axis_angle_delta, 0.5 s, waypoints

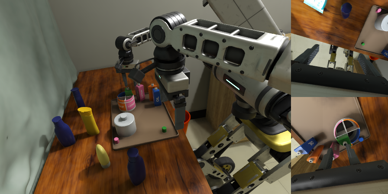R 453 -324 138, 1 0 -100, 94 -34 1, 37. L 387 115 282, 0 0 -100, 0 -100 0, 110. Base. Camera 505 464 585, -12 -81 -57, -97 22 -11

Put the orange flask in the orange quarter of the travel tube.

right position: -11.2 0.6 0.7; rotation: -0.09 0.73 0.67 0.8; gripper: 4.0
left position: 0.0 0.0 0.0
base: 0.0 0.0 0.0
